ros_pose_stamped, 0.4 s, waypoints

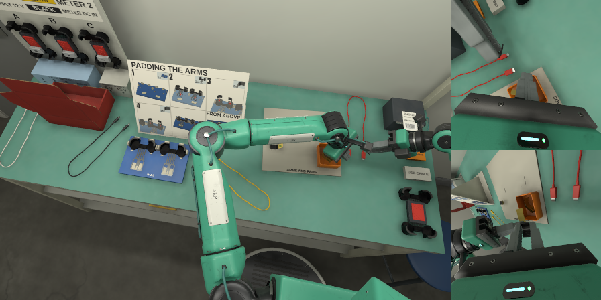R 600 -126 141, 0 71 -71, 0 -71 -71, 17. L 573 -61 106, 0 -52 -86, -82 49 -29, 0. Base. Camera 145 271 996, 38 9 -92, 20 -98 -1
right_pose: {position: {x: 0.6002, y: -0.1263, z: 0.1414}, orientation: {x: -0.924, y: 0.001, z: -0.001, w: 0.383}}
right_gripper: {position: 0.0168}
left_pose: {position: {x: 0.5730, y: -0.0611, z: 0.1058}, orientation: {x: 0.447, y: -0.854, z: 0.236, w: 0.126}}
left_gripper: {position: 0.0000}
base: {forward: 0.0000, left: 0.0000, turn_left: 0.000}

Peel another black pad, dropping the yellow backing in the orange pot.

right_pose: {position: {x: 0.6003, y: -0.1269, z: 0.1414}, orientation: {x: -0.924, y: 0.001, z: -0.001, w: 0.383}}
right_gripper: {position: 0.0158}
left_pose: {position: {x: 0.5877, y: -0.0326, z: 0.0758}, orientation: {x: 0.517, y: -0.837, z: 0.151, w: 0.099}}
base: {forward: 0.0000, left: -0.0002, turn_left: 0.000}
